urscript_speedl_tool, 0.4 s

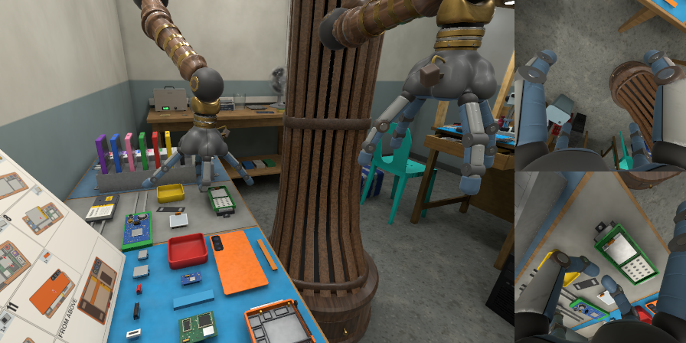R -155 320 660, -11 99 -2, 33 2 -94, 12, tips 0 -16 162, 146 0 157, 0 16 163, -143 0 160. L 312 148 444, 0 100 0, -100 0 2, 195, tips 0 110 179, 110 0 179, 0 -110 179, -110 0 179. Base. Camera 362, 1 37 93, 100 -2 0

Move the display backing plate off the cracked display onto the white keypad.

speedl(in_tool([0.078, -0.045, -0.007, -0.05, -0.10, 0.04]), a=5) # right
rq_move(239) # right
set_thumb([0.000, 0.000, 0.000]) # right
set_index([0.000, 0.000, 0.000]) # right
set_middle([0.000, 0.000, 0.000]) # right
set_ring([0.000, 0.000, 0.000]) # right
speedl(in_tool([0.000, 0.000, 0.000, 0.00, 0.00, 0.00]), a=5) # left
rq_move(0) # left
set_thumb([0.000, 0.000, 0.000]) # left
set_index([0.000, 0.000, 0.000]) # left
set_middle([0.000, 0.000, 0.000]) # left
set_ring([0.000, 0.000, 0.000]) # left
set_base([0.000, 0.000, 0.000])
